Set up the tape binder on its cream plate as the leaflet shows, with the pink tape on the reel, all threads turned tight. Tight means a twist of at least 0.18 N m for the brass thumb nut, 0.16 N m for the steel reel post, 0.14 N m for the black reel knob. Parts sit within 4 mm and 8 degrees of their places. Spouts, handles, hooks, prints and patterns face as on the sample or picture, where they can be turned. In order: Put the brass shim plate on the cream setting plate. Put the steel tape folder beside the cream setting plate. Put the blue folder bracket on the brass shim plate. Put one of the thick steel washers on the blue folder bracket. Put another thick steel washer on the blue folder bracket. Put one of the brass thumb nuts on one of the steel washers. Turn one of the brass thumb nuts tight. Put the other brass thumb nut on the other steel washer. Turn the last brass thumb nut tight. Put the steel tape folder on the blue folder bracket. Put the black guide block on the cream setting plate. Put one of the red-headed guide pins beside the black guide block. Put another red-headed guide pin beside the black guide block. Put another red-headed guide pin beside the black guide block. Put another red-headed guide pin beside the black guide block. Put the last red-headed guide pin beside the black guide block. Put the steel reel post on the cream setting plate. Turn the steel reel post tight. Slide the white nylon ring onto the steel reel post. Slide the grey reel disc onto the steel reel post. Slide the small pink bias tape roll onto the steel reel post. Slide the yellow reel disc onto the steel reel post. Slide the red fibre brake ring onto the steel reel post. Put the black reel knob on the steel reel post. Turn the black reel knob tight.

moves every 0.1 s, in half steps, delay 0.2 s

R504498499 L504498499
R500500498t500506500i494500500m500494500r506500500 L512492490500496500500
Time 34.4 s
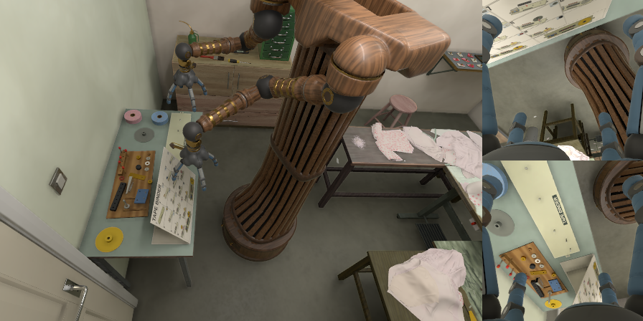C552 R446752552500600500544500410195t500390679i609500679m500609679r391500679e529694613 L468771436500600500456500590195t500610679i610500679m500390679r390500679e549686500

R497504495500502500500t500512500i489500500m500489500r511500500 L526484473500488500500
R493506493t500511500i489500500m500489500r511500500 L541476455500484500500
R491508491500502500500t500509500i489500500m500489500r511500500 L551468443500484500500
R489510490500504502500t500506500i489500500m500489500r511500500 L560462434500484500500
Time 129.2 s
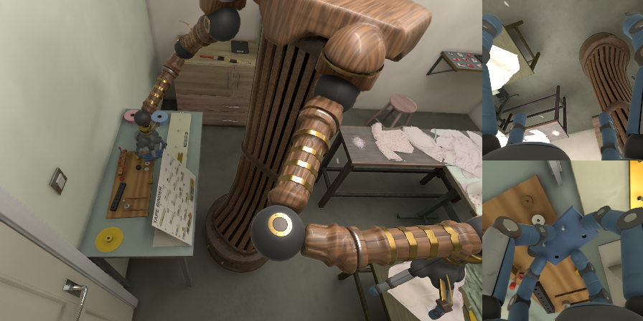C552 R400810490500600500549499413040t500472677i549499677m500532677r450499678e447681562 L631684296500600500409500459195t500610679i610500679m500390679r390500679e529625301

R553500515500456500500e532496520
R554500513498456499500e533498518
R551500514498456499500e529494518
R551502514500456500500e532496516
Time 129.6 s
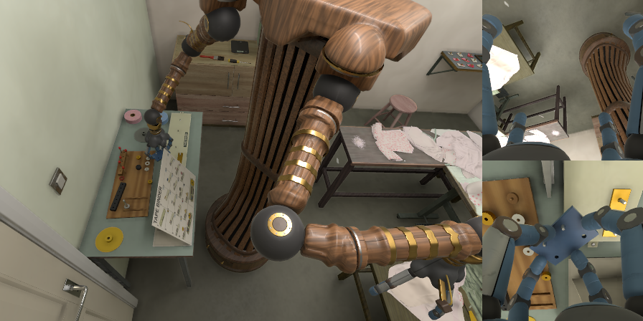C552 R409810493500600499572500431040t500472677i549499677m500532677r450499678e456681567 L631684296500600500409500459195t500610679i610500679m500390679r390500679e528625301

R551504514500456500500e526494515
R549508513498456499500e529498514
R547510514498458499500e519494511
R540512508498458499500e491486509
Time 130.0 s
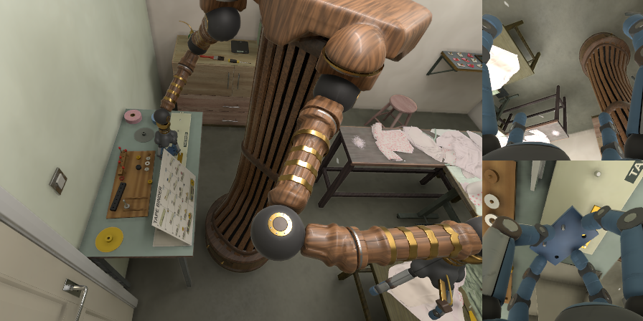C552 R422811497500600499593499463040t500472677i549499677m500532677r450499678e463680571 L631684296500600500409500459195t500610679i610500679m500390679r390500679e528625301

R531514509498458499500e488490503
R519514507500466500500e505504498
R509512504500478500500e504506495
R504508502500488500500e495502497
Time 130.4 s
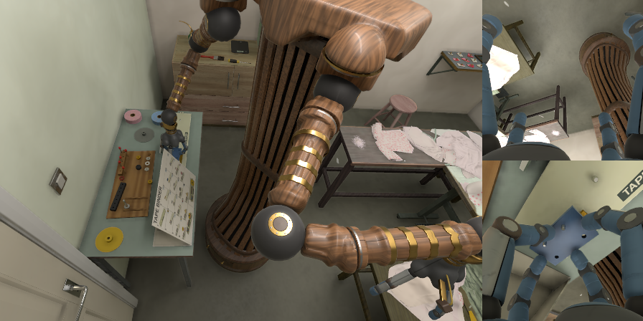C552 R430814498501600498600499495040t500472677i549499677m500532677r450499678e464678573 L631684296500600500409500459195t500610679i610500679m500390679r390500679e528625301

R504502502e494500499
hold
R502498501
hold
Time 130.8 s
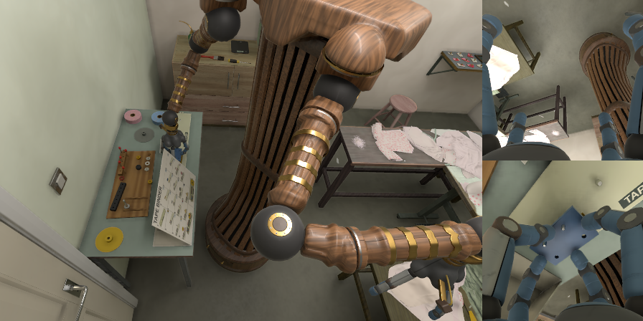C552 R431816499501600498600499503040t500472677i549499677m500532677r450499678e464679572 L631684296500600500409500459195t500610679i610500679m500390679r390500679e528625301

R503502499499500502500
R503506499501500503500
R503508499
R503510499
R502510501
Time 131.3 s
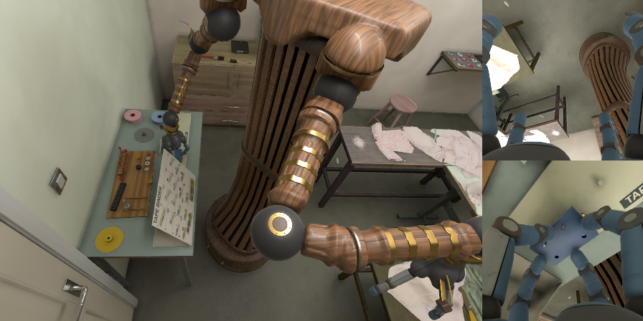C552 R431817498500600498600500503040t500472677i549499677m500532677r450499678e465679572 L631684296500600500409500459195t500610679i610500679m500390679r390500679e528625301

R502508501
R502508501
R501510503
R501510503
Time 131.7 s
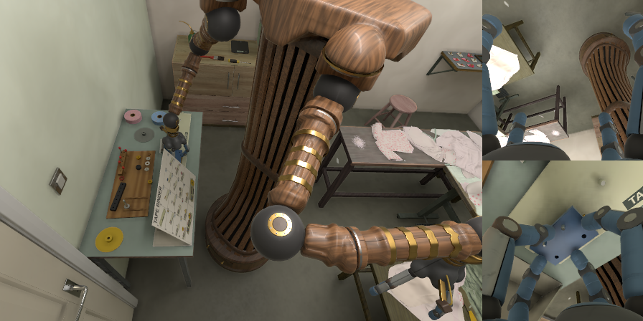C552 R431819498500600499600500503040t500472677i549499677m500532677r450499678e465681571 L631684296500600500409500459195t500610679i610500679m500390679r390500679e528625301

R502508501
R502508501499500502500
R502510501
R502510501
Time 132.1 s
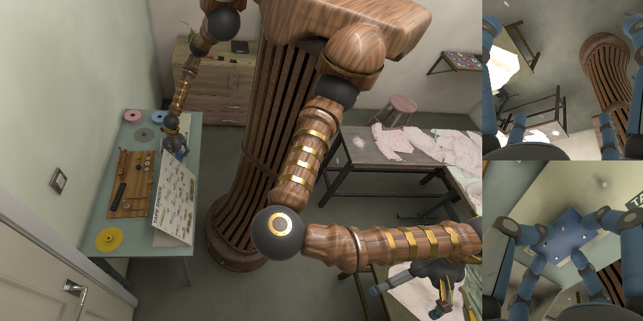C552 R431822498500600499600500503040t500472677i549499677m500532677r450499678e464682569 L631684296500600500409500459195t500610679i610500679m500390679r390500679e528625301

R502508501
hold
hold
hold
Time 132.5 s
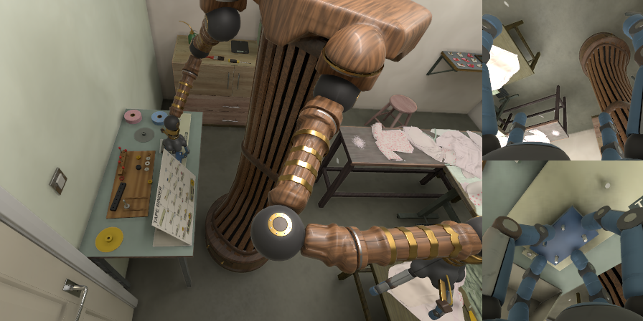C552 R431824498500600498600500503040t500472677i549499677m500532677r450499678e465683568 L631684296500600500409500459195t500610679i610500679m500390679r390500679e528625301

Rt500506496i486501495m500488493r517501494
Rt500491500i495501498m500503498r507501497
R499496502t500476502i506501501m500521501r495501500
Rt500470503i510501501m500527502r491501500
R502496501i511500502m500524503r489501501
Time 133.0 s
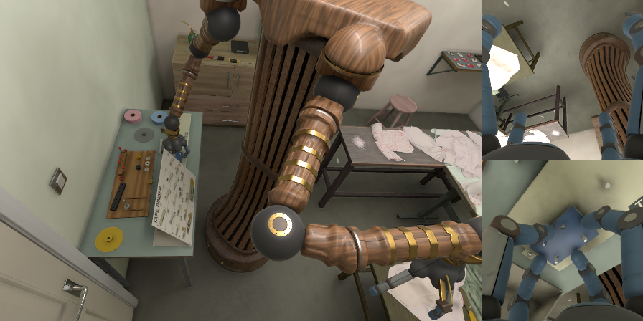C552 R431824498500600498600500503040t500472676i549499677m500532676r450499678e465683568 L631684296500600500409500459195t500610679i610500679m500390679r390500679e528625301

R502496501i506500501r493500501
R502492501
R502486501t500499500m500501500r500500501
R502478501500504500500r501500500
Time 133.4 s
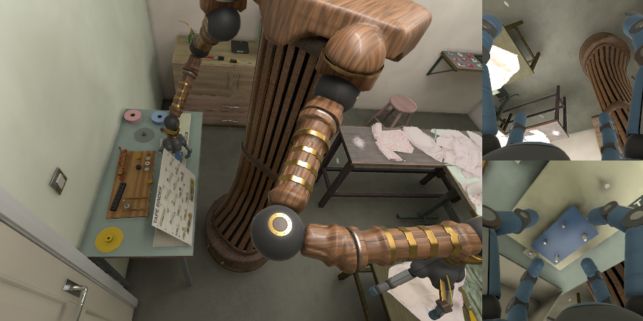C552 R431823498500600498600500503096t500442679i559500679m500558679r441500679e465683569 L631684296500600500409500459195t500610679i610500679m500390679r390500679e528625301

R499470502500508500500t500503500i497500500m500497500r503500500
R493468501500512500500t500508500i492500500m500491500r508500500
R486470502500518500500t500512500i488500500m500488500r512500500
R480474499500520500500t500512500i488500500m500488500r512500500
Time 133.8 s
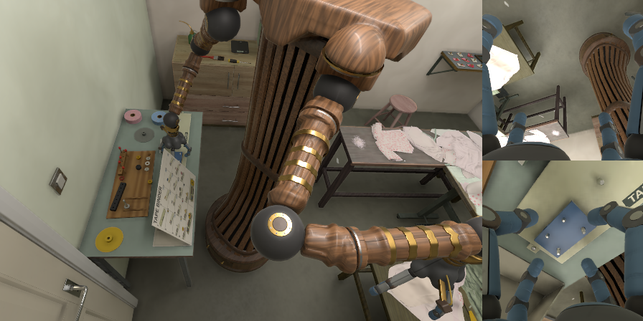C552 R430818498499600499600501499095t500443679i558500679m500557679r442500679e466681571 L631684296500600500409500459195t500610679i610500679m500390679r390500679e528625301

R476476499501520498500t500512500i488500500m500488500r513500500
R472480498500520500500t500512500i488500500m500488500r513500500
R470482499500520500500t500512500i488500500m500488500r513500500
R469486500500520500500t500512500i488500500m500487500r513500500
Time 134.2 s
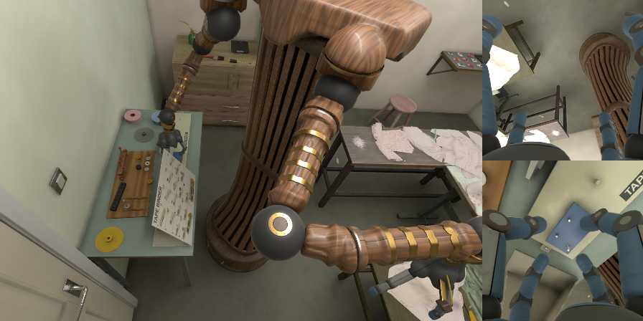C552 R426813498500600499599500485069t500456679i546500679m500545679r454500679e468680572 L631684296500600500409500459195t500610679i610500679m500390679r390500679e528625301

R467488500500520500500t500512500i488500500m500487500r513500500
R468488498500520500500t500512500i487500500m500487500r513500500
R468488498502520501500t500505500i488500500m500492500r507500500
R467490500502520501500t500505500i494500499m500493499r507500499
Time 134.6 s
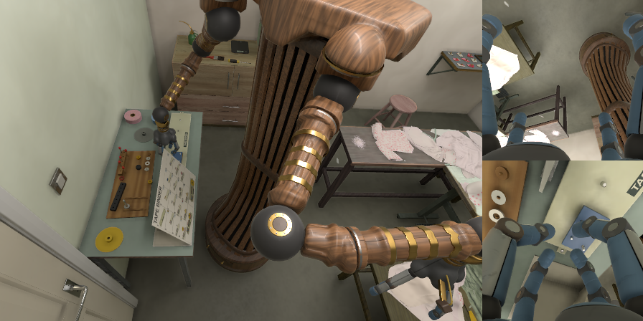C552 R418809497500600499595500468036t500473679i530500679m500529680r471500680e468682571 L631684296500600500409500459195t500610679i610500679m500390679r390500679e528625301

R467492500500520500500t500501500m500497499r503500499
R467492500500520500500t500506497i494500496m500492496r509500496
R467492500500520500500t500502500i498500500m500498500r502500500
R467494500499520502500t500505498i494500497m500494497r507500497e502520481
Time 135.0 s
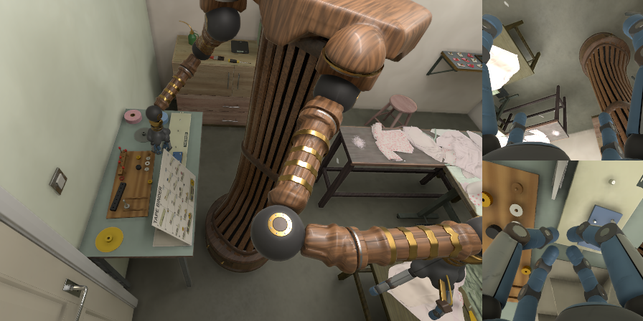C552 R410807497500600499589500454022t500479679i522500678m500521679r479500679e468685568 L631684296500600500409500459195t500610679i610500679m500390679r390500679e528625301

R468494498501520503500t500508496i488500494m500488494r512500494
R468494498502520501500t500499501i501500501m500502501r498500501
R465494499500520500500m500505503
R465496499500520500500
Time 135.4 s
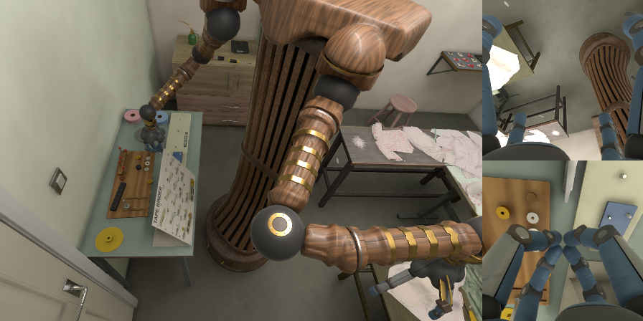C552 R403806496500600500580500440006t500486676i513500674m500512675r488500675e468689564 L631684296500600500409500459195t500610679i610500679m500390679r390500679e528625301

R465496499500520500500i503500502
R467498500500520500500
R467500500502518501500
R471504499502520501500
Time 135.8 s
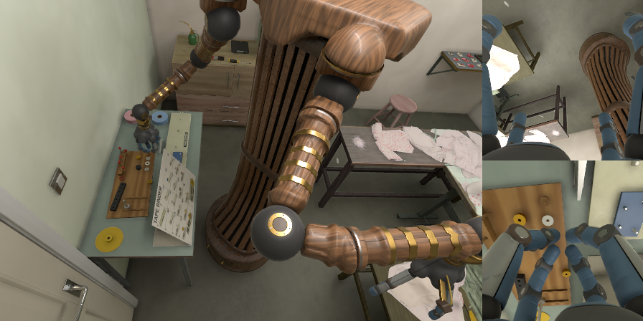C552 R395805496501600500570499429018t500481679i519500679m500519678r481500679e466692560 L631684296500600500409500459195t500610679i610500679m500390679r390500679e528625301

R476506499499520502500
R487508500499520502500
R496508500502518501500
R499504502502512501500
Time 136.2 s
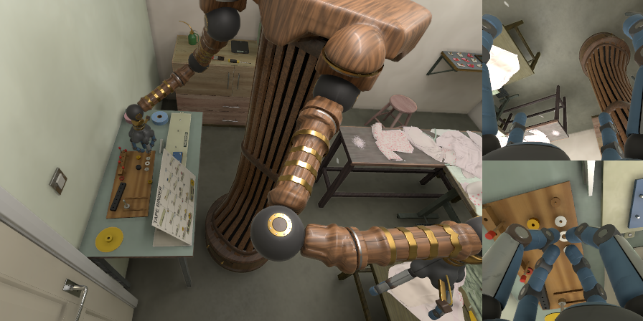C552 R388806495500600499558499419018t500481679i520500679m500519679r481500679e464695555 L631684296500600500409500459195t500610679i610500679m500390679r390500679e529625301

R500500500
hold
hold
R500518500
R501540498
